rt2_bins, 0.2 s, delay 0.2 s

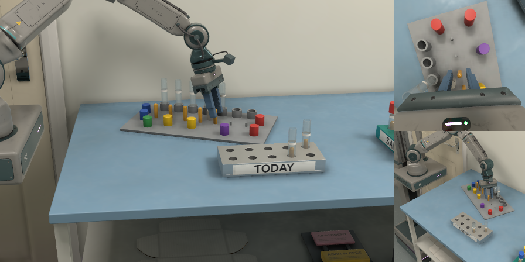R 672 165 897, 23 -13 -96, -51 -86 -1, 32. Base. Camera 501 -1449 1492, 7 92 -38, 100 -8 -1

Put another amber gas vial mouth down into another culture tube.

0 128 127 128 128 128 128 234 128 128 128
